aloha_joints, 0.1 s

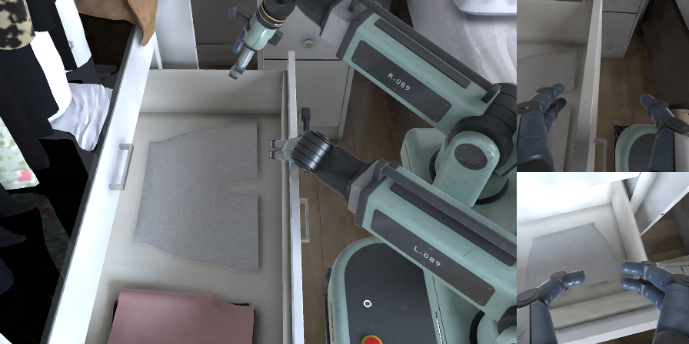R joints 37 104 29 12 -77 63, 513 -459 625, 48 -10 -87, -19 -98 1, 45, tips 0 -32 130, 12 30 131, -12 30 131. L joints -43 88 6 34 -61 33, 362 -283 533, 0 -67 -74, -100 0 0, 109, tips 0 64 146, 12 -62 147, -12 -62 147. Torso joints 219. Camera 437 457 1383, 2 -62 -78, -100 -2 -1
[-0.746, 1.538, 0.006, 0.596, -1.070, 0.580, 0.86, 0.000, 0.064, 0.146, 0.012, -0.062, 0.147, -0.012, -0.062, 0.147, 0.651, 1.818, 0.029, 0.216, -1.352, 1.105, 0.36, 0.000, -0.032, 0.130, 0.012, 0.030, 0.131, -0.012, 0.030, 0.131, 0.219]

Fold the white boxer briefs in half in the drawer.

[-0.741, 1.614, 0.007, 0.576, -1.136, 0.610, 0.74, 0.000, 0.057, 0.146, 0.012, -0.051, 0.147, -0.012, -0.051, 0.147, 0.642, 1.801, 0.044, 0.239, -1.409, 1.127, 0.36, 0.000, -0.032, 0.130, 0.012, 0.031, 0.131, -0.012, 0.031, 0.131, 0.219]
